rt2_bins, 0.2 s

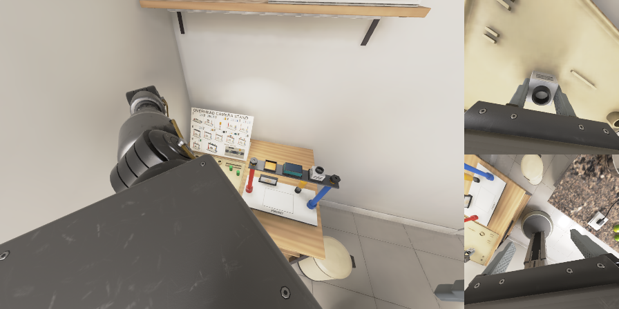R 352 -160 536, 0 0 -100, 0 -100 0, 110. L 117 617 30, 0 0 -100, 43 90 0, 45. Base. Head 58 49. Camera 92 66 832, 35 56 -75, 85 -53 0

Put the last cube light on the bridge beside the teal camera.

0 128 128 128 128 128 128 0 128 128 136 128 128 128 173 128 128 128 128 128
